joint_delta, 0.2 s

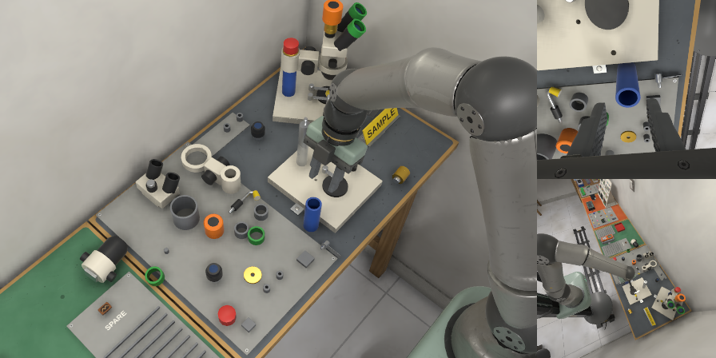R joints -1 22 -17 117 25 47 57, 468 -56 149, 0 21 -98, -100 0 0, 39. Torso joints 506. Base. Camera 113 512 1118, 37 -42 -83, -74 -67 1

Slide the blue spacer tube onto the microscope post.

R491512505509507476509509 B500500500
